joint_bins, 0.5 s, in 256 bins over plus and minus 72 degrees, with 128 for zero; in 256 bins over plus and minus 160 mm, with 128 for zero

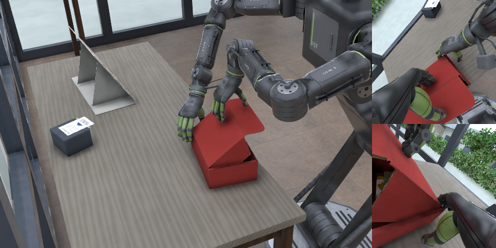R joints 88 40 -132 90 24 2 76, 507 -130 49, -1 24 -97, 73 67 16, 80, tips 15 0 124, 21 94 125, 4 94 125, -12 94 121, -27 95 107. L joints 77 14 -83 105 63 -95 86, 399 -32 187, -36 0 -93, -93 3 36, 75, tips 15 -2 125, 21 -92 125, 4 -91 125, -12 -93 122, -27 -92 108. Torso joints 468. Base. Camera 824 1212 975, -17 -83 -54, -97 25 -7

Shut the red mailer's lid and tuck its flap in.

128 128 128 128 128 128 128 211 128 128 128 128 128 128 128 128 128 128 128 128 128 128 128 124 127 108 149 82 124 153 198 128 128 128 128 128 128 128 127 129 128 128 128 128 128 128 128 128 128 128
